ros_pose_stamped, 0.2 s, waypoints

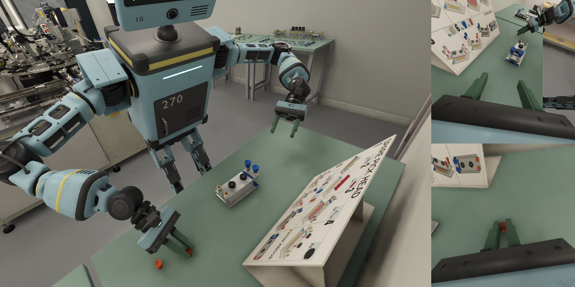R 537 -309 874, 69 33 -64, 42 -91 0, 14. L 465 201 974, 26 -83 -50, -95 -30 0, 64. Base. Camera 815 -382 1424, -64 48 -60, 64 76 -9
right_pose: {position: {x: 0.5369, y: -0.3093, z: 0.8744}, orientation: {x: -0.885, y: -0.196, z: -0.413, w: 0.094}}
right_gripper: {position: 0.0144}
left_pose: {position: {x: 0.4651, y: 0.2012, z: 0.9742}, orientation: {x: 0.698, y: -0.512, z: 0.404, w: 0.295}}
left_gripper: {position: 0.0642}
base: {forward: 0.0000, left: 0.0000, turn_left: 0.000}

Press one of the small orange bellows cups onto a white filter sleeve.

right_pose: {position: {x: 0.5333, y: -0.3015, z: 0.8936}, orientation: {x: -0.885, y: -0.197, z: -0.412, w: 0.093}}
right_gripper: {position: 0.0088}
left_pose: {position: {x: 0.4651, y: 0.2010, z: 0.9745}, orientation: {x: 0.695, y: -0.516, z: 0.404, w: 0.296}}
base: {forward: 0.0006, left: -0.0006, turn_left: 0.000}
